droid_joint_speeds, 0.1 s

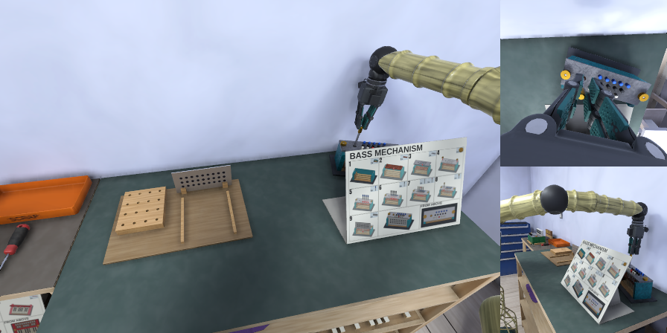R joints 107 46 63 60 -70 -86 23, 912 -519 212, -4 3 -100, -23 -97 -2, 13. Torso joints 686. Base. Head -5 41. Camera 135 -9 693, 75 -7 -65, -9 -100 0

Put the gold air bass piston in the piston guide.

[-0.23, 0.07, 0.23, 0.04, -0.18, 0.04, 0.04, 0.91, 0.000, 0.000, 0.000, 0.00, 0.00, 0.00]
